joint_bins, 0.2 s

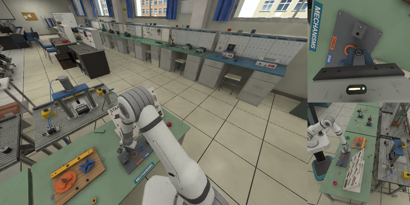R joints -53 46 114 15 23 49, 327 386 56, -10 3 -99, 17 98 1, 30. Torso joints 595. Base. Camera 7 161 835, 75 10 -65, 13 -99 0

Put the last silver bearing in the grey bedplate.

132 128 137 133 119 115 0 128 128 128 128
